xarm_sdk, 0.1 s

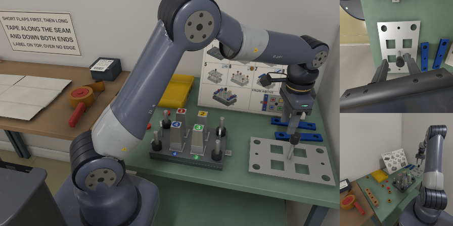R 370 -440 161, -1 1 -100, 97 26 0, 43. Base. Camera -297 -297 681, 76 24 -61, 27 -96 -5
arm.set_servo_cartesian([370.4, -440.0, 160.9, -179.7, -0.4, 104.9])
arm.set_gripper_position(335)
base.move(0.0, 0.0, 0.0)

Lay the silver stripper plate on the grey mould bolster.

arm.set_servo_cartesian([378.9, -468.0, 156.3, -179.8, -0.1, 104.9])
